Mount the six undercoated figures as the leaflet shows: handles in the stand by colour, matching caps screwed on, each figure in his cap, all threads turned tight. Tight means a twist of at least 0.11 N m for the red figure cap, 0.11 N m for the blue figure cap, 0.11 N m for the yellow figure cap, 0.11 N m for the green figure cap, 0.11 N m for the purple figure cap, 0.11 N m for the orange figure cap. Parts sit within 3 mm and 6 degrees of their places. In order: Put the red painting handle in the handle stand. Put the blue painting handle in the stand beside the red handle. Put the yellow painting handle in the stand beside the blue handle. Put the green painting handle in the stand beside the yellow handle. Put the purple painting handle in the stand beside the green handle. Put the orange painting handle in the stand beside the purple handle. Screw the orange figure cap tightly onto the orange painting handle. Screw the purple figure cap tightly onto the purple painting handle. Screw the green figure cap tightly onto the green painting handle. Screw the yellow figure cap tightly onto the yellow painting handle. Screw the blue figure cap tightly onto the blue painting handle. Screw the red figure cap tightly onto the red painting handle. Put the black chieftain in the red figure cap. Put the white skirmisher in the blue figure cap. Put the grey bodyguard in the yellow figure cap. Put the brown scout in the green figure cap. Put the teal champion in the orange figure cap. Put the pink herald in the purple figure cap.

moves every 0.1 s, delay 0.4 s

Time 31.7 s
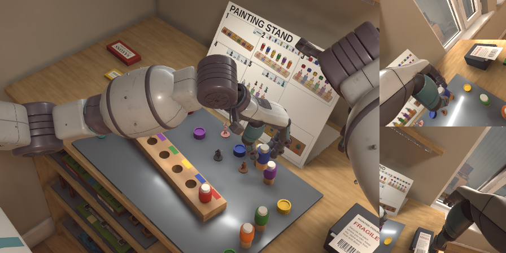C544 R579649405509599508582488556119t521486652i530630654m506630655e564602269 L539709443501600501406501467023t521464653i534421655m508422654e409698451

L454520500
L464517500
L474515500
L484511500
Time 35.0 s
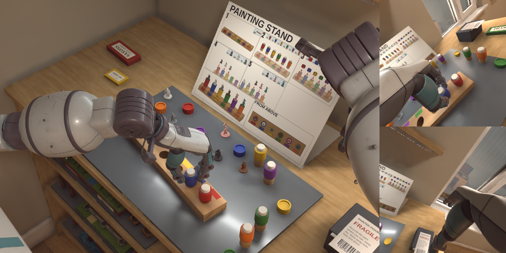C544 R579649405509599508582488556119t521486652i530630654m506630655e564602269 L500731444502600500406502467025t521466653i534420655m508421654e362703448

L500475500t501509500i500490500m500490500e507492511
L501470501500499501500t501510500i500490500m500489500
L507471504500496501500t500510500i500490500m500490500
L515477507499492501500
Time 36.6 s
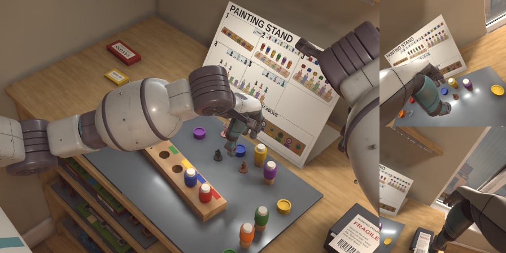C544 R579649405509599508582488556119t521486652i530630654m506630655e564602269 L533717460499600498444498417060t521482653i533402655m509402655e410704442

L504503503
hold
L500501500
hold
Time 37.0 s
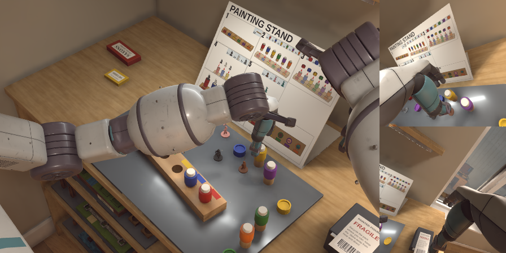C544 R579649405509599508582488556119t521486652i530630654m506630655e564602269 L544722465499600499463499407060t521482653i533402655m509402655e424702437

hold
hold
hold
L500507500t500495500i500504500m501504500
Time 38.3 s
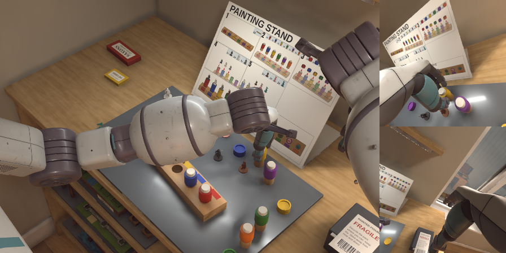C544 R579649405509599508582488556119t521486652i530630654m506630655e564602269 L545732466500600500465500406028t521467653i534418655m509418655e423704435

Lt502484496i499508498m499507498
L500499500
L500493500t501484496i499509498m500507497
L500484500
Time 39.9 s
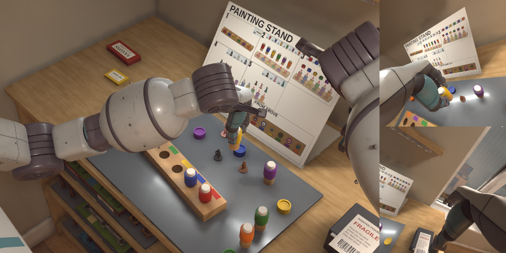C544 R579649405509599508582488556119t521486652i530630654m506630655e564602269 L524712462501600500465501406023t521465653i534422655m509422654e411705440

L460515492e459506495
L470514494e469504495
L482510497500499501500e480501497
L490508498
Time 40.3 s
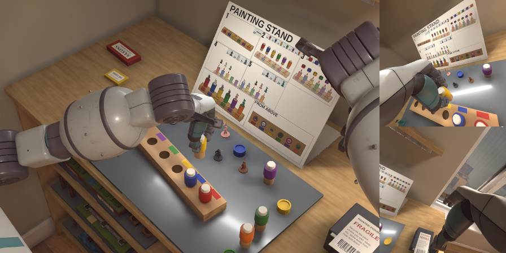C544 R579649405509599508582488556119t521486652i530630654m506630655e564602269 L503716458501600500465500406023t521465653i534422655m509422654e391710440

L497503499
hold
hold
hold
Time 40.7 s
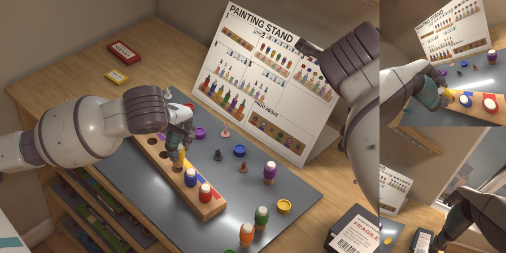C544 R579649405509599508582488556119t521486652i530630654m506630655e564602269 L492721456500600500465500406023t521465653i534422655m509422654e376712438

hold
hold
hold
L499503500500500499500t503484496m500507498
L499505500500500498500
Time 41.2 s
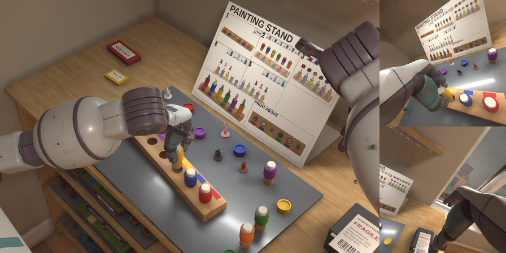C544 R579649405509599508582488556119t521486652i530630654m506630655e564602269 L491722456500600500465500406023t521465653i534422655m509422654e375712438

L499508500500500498500
L500510501
L500513500
L500513500
L500511500
L500509500
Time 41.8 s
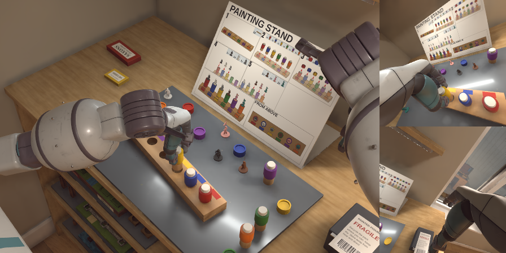C544 R579649405509599508582488556119t521486652i530630654m506630655e564602269 L491724456502600500466500406023t522465653i534422655m509422655e374712437

L500506500
L499504500
L500502500
hold
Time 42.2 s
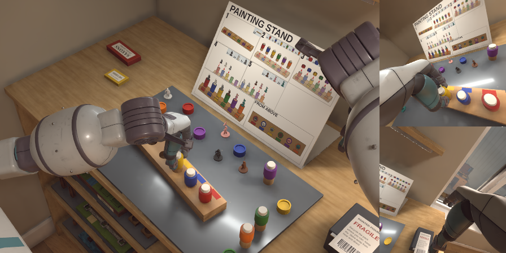C544 R579649405509599508582488556119t521486652i530630654m506630655e564602269 L491729456502600500466500406023t522465653i534422655m509422655e372713435

hold
hold
L500499500t501492498i499505499m500503499
Lt501500500i500501500m500501500
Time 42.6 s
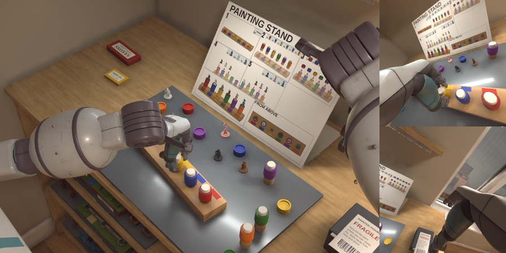C544 R579649405509599508582488556119t521486652i530630654m506630655e564602269 L491730456502600500466500406023t522465653i534422655m509422655e371714435

L500499500t500501500i500499500m500499500
L500499500
Lt499500500i500499500m500499500
L500498500t500501500i500499500m500499500
L500492500t500505500i500495500m500494500
L500483500t500509499i499490499m500490499
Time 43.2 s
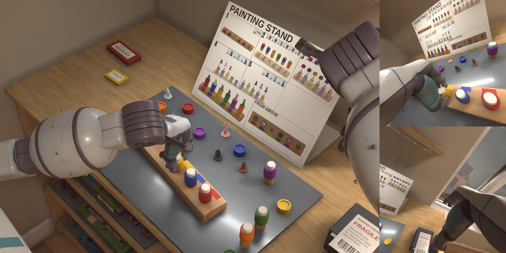C544 R579649405509599508582488556119t521486652i530630654m506630655e564602269 L491730456502600500466501406026t522467653i534420655m509421655e371714435

L502475498500501500500t500510500i499489500m500488500
L507473495500504501500t500510500i500489500m500489500e515494511
L518476486500510501500t500508500i500491500m500491500e521493512
L529481478500517501500t500504500
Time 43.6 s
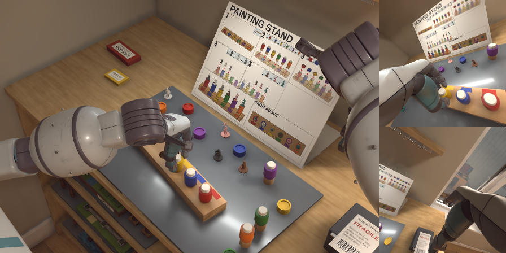C544 R579649405509599508582488556119t521486652i530630654m506630655e564602269 L491728456502600500466501406033t522470653i534417655m509417655e371713435

L538489470500523502500
L543493467500525502500
L546498465499527501500
L546500465499527500500e528494505
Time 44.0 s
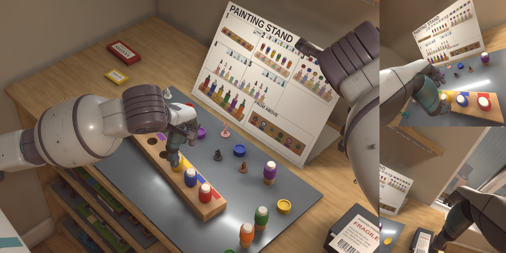C544 R579649405509599508582488556119t521486652i530630654m506630655e564602269 L496718452502600500457501410059t522482653i534403655m509403654e377711439

L545504465499527499500e526493505
L544506466499527498500
L543509466499527499500
L541511468499526499500
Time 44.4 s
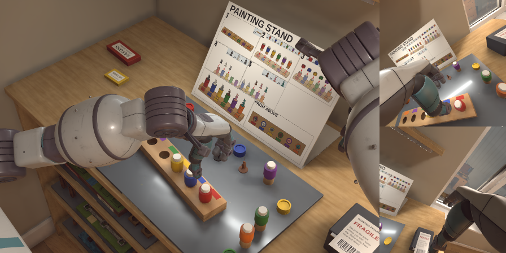C544 R579649405509599508582488556119t521486652i530630654m506630655e564602269 L513716439499600500428499431061t522483653i534401655m509402654e390709441

L535511472499522499500
L526512480499516499500
L516509487499511498500
L509507493499506498500
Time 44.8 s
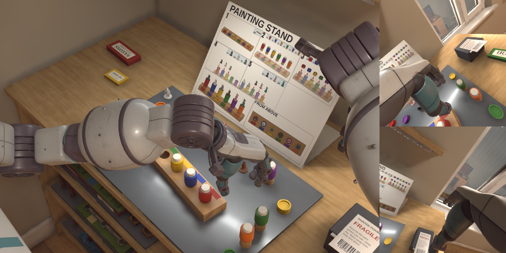C544 R579649405509599508582488556119t521486652i530630654m506630655e564602269 L530718425499600501408499462061t522483653i534401655m509401654e401707442

L503504497499503499500
L501502499
hold
hold
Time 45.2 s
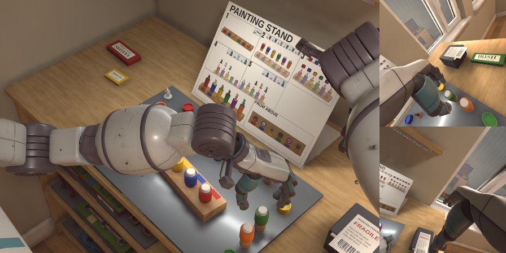C544 R579649405509599508582488556119t521486652i530630654m506630655e564602269 L540722417499600501402499482061t522483653i534401655m509401654e409705442

hold
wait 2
L500507500t500495500i500504500m500503500
L500514500t500491500i500507500m500507500
L500520500t500489500i500510500m500510500
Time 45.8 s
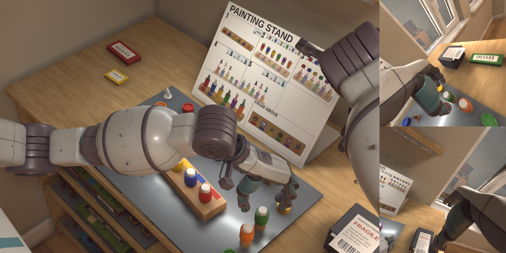C544 R579649405509599508582488556119t521486652i530630654m506630655e564602269 L540723416500600500401500484061t522483653i534401655m509401654e409705441

L500519501t500489500i500510500m500511500
L500516500t500490500i500511500m500511500
L500510500t499491500i500511500m500511500
L500505500t499491500i500506500m500505500
L500503500t500503500m499500500
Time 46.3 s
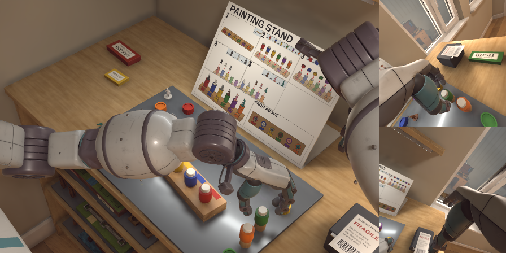C544 R579649405509599508582488556119t521486652i530630654m506630655e564602269 L540728416500600500401500483046t522475653i534408655m509408654e408706440

Lt501496499i499503499m500503499
Lt502489497i499506498m500506498
Lt501486496i499506498m500507497
L500498500
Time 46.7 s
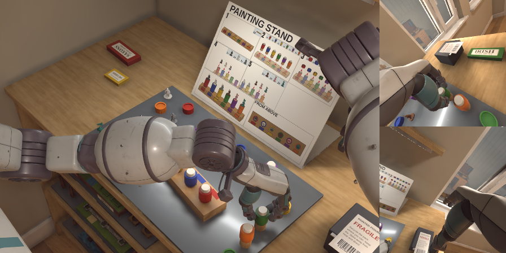C544 R579649405509599508582488556119t521486652i530630654m506630655e564602269 L540732416500600500401500483025t521466654i534420655m509420655e407707439

L500492500t501486496i499508498m499507497
L499484501
L496473504m500508498e504491511
L492464507
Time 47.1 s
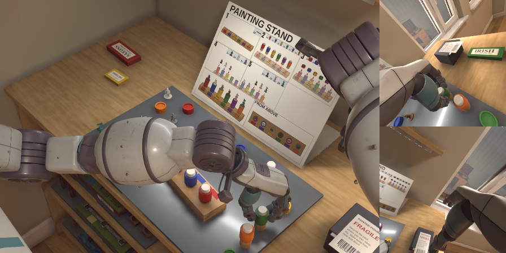C544 R579649405509599508582488556119t521486652i530630654m506630655e564602269 L540733416500600500401500483024t522465653i534421655m509420654e406707439

L486458514t501485497
L478460519t501484496i499508498
L470465527m499508497
L464473531
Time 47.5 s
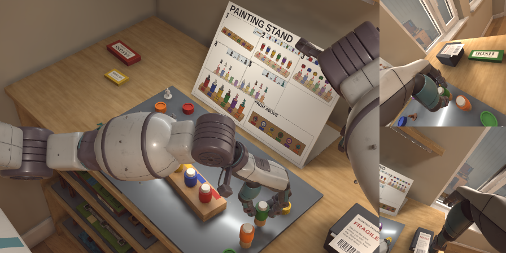C544 R579649405509599508582488556119t521486652i530630654m506630655e564602269 L540727417500600500401500483023t522465653i534422655m509421654e407706441

L461482534
L460488535
L459493536
L458496537
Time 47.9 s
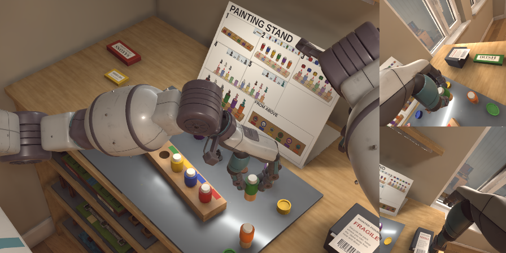C544 R579649405509599508582488556119t521486652i530630654m506630655e564602269 L532711424501600500401501484023t522465653i534422655m509421655e403701449

L458499536
L459500537
L459500536
L460501535
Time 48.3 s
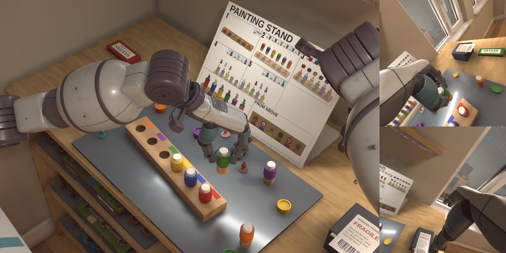C544 R579649405509599508582488556119t521486652i530630654m506630655e564602269 L516705438501600500401501484023t521465653i534422655m509421655e387697457

L464504531
L470510527
L476522522
L481532516
